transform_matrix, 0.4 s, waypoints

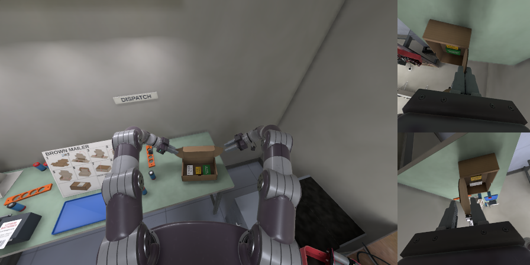R 573 -179 187, 2 77 -64, -100 1 -3, 32. L 565 152 157, 1 -77 -64, 100 4 -3, 6. Base. Camera 26 0 847, 72 0 -69, 1 -100 0
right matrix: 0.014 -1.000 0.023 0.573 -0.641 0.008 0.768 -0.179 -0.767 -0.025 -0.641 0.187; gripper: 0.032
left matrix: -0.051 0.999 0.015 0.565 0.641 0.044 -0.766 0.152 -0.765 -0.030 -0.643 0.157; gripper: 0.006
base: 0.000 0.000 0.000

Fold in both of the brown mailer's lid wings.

right matrix: 0.074 -0.997 0.009 0.580 -0.640 -0.041 0.767 -0.149 -0.765 -0.062 -0.642 0.159
left matrix: -0.050 0.999 0.014 0.566 0.641 0.043 -0.766 0.152 -0.766 -0.029 -0.642 0.156; gripper: 0.000
